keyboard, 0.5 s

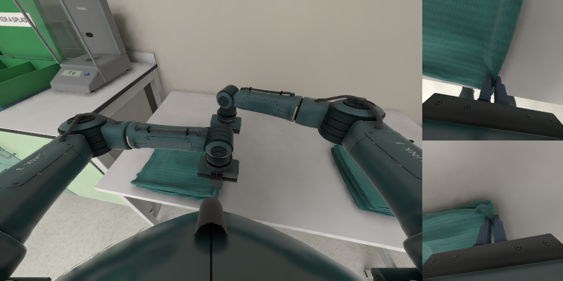R 55 439 422, 0 100 0, 98 0 -19, 8. L 21 438 223, 1 100 0, 98 -1 -17, 8. Base. Head 0 46. Camera 492, 0 72 70, 100 0 0

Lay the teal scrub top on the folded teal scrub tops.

R> a1 r46 x1 L> r46 s1 x1
